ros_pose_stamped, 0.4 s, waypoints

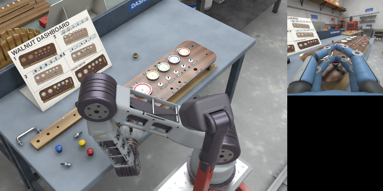R 643 17 106, 64 -77 1, -77 -64 0, 0, tips 19 -6 147, 18 7 147, -18 7 147, -18 -7 147. Base. Camera 0 625 1184, 46 -48 -74, -72 -69 0
pose: {position: {x: 0.6426, y: 0.0175, z: 0.1058}, orientation: {x: 0.636, y: -0.297, z: 0.646, w: 0.300}}
gripper: {position: 0.0000}
thumb: {thumb_x: 0.0186, thumb_y: -0.0058, thumb_z: 0.1470}
index: {index_x: 0.0184, index_y: 0.0071, index_z: 0.1471}
middle: {middle_x: -0.0184, middle_y: 0.0068, middle_z: 0.1474}
ring: {ring_x: -0.0184, ring_y: -0.0067, ring_z: 0.1474}
base: {forward: 0.0000, left: 0.0000, turn_left: 0.000}

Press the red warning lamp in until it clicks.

pose: {position: {x: 0.6432, y: 0.0167, z: 0.0978}, orientation: {x: 0.638, y: -0.298, z: 0.644, w: 0.299}}
thumb: {thumb_x: 0.0186, thumb_y: -0.0023, thumb_z: 0.1451}
index: {index_x: 0.0184, index_y: 0.0020, index_z: 0.1442}
middle: {middle_x: -0.0184, middle_y: -0.0017, middle_z: 0.1440}
ring: {ring_x: -0.0184, ring_y: 0.0013, ring_z: 0.1442}
base: {forward: 0.0000, left: -0.0001, turn_left: 0.000}
